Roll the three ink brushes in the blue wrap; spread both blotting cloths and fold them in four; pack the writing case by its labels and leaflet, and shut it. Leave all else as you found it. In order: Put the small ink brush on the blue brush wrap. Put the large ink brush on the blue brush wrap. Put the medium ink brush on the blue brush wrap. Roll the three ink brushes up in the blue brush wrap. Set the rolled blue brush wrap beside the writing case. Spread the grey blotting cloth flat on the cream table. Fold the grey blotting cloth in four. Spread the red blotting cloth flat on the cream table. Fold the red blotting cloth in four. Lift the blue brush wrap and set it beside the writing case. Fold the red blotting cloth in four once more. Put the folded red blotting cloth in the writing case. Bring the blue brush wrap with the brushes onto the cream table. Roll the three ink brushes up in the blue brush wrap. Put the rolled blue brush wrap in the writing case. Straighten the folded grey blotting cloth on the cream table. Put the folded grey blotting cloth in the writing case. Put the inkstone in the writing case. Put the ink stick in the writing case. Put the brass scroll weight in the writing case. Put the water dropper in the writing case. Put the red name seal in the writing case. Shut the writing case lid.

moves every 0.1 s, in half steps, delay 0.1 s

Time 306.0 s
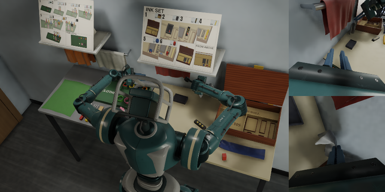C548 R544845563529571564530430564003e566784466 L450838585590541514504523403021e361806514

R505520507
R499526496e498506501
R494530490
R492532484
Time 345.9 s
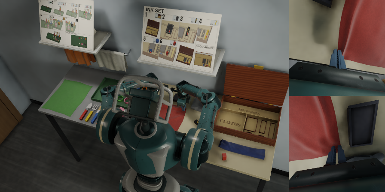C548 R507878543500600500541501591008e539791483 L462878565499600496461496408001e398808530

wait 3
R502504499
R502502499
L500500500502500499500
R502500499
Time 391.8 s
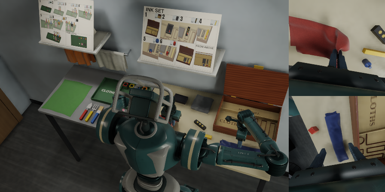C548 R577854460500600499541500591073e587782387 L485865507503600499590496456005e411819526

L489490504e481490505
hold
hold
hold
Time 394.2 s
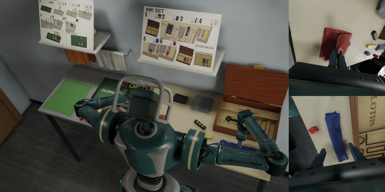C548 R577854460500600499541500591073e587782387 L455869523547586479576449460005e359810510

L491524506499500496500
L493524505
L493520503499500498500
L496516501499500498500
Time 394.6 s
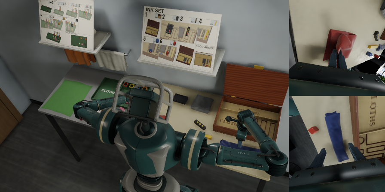C548 R577854460500600499541500591073e587782387 L453874524548585479575447460005e358811509

L498508501
hold
hold
L498502501
L496504500
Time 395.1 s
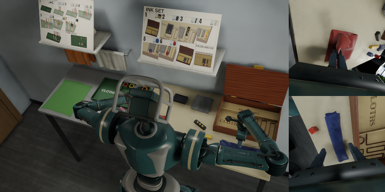C548 R577854460500600499541500591073e587782387 L453875524549585479575447460005e358812509

L496504500
L497502499498500501503
hold
L502498499500500500510
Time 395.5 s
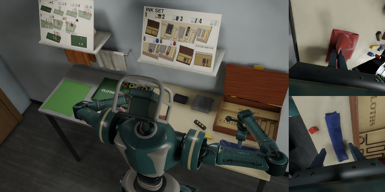C548 R577854460500600499541500591073e587782387 L452875524548585478575447461005e358812509

L504496499503500501500
L506496498503500503508
L506496498501500504500
L504496499501500504500
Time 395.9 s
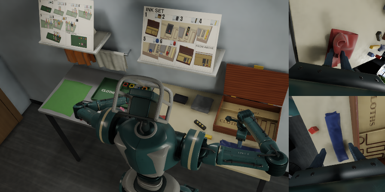C548 R577854460500600499541500591073e587782387 L453874524547586479576449460022e359812509

L494494502503500507500
L485496506504500509500
L475496512504500511500
L467496515505500513503
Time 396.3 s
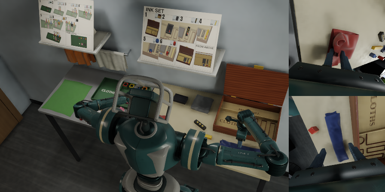C548 R577854460500600499541500591073e587782387 L451874525542589481579454459022e358811510

L467494515505500513500
L473492513507500512500
L484482508506500509500
L491472504502500506500e498482505
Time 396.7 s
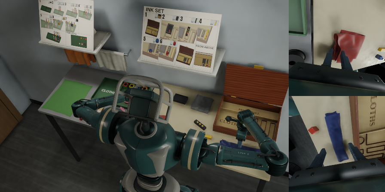C548 R577854460500600499541500591073e587782387 L445871528534593485583463457025e357808510

L494466502502500506500e498480507
L496468501
L498480501
hold
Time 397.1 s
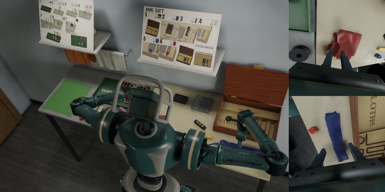C548 R577854460500600499541500591073e587782387 L444865528532594486583465457025e356805510

hold
hold
L506502487500496504503
L510502477499492509507
L513502467500490511500
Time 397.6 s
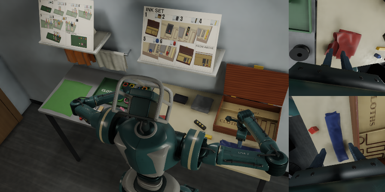C548 R577854460500600499541500591073e587782387 L445866526530594487585467458032e357806511

L514504464500488511503
L514506460500486511500
L513508461502486510500
L513512463502486510500
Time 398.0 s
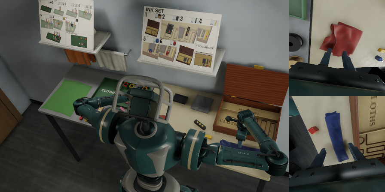C548 R577854460500600499541500591073e587782387 L448866519524596489590474466035e361809513

L513518463499486509504
L513522463499488509500
L511526463501488508500
L509524469500490506500
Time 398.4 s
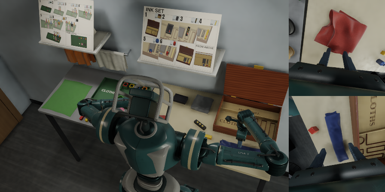C548 R577854460500600499541500591073e587782387 L451870511518598492595480475039e366814514

L508520477501492504500
L504512488501496502500
L500504496
hold
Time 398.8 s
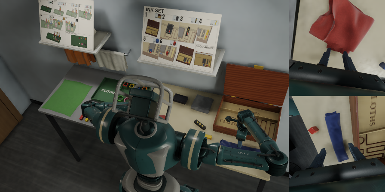C548 R577854460500600499541500591073e587782387 L452874507516598493596483480039e368817514

hold
L500508500
L500518500
L502524499
L502520499
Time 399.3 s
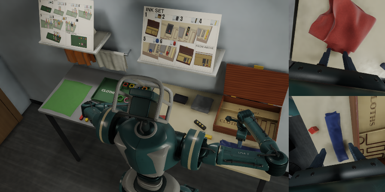C548 R577854460500600499541500591073e587782387 L452876507516598493596483480039e368818513

L502512499
hold
hold
L496506501
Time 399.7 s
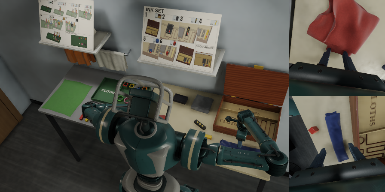C548 R577854460500600499541500591073e587781387 L452877507516599494596483479039e368818513

L491506506
L484506508
L480506510498500501503
L480506510498500501503
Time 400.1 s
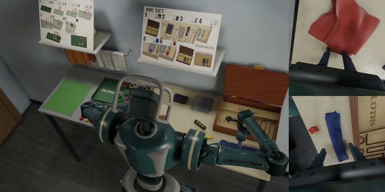C548 R577854460500600499541500591073e587782387 L450877508516598493596483479040e366817512

L483506511
L484506508
L488506507
L493506503
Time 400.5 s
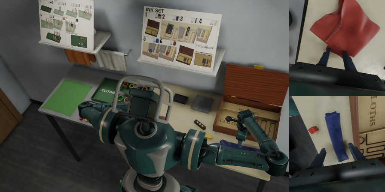C548 R577854460500600499541500591073e587782387 L447877510516598493596483479040e363815512

hold
L496506501
hold
L496506501500500500494
L494508500499504498500
L493506498500508496491
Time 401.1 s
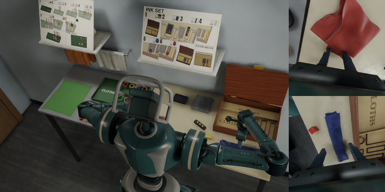C548 R577854460500600499541500591073e587782387 L447877510516598493596483479034e363814511

L493506498500512496500
L495504498500514494496
L493504498499512496500
L494504500499510498500
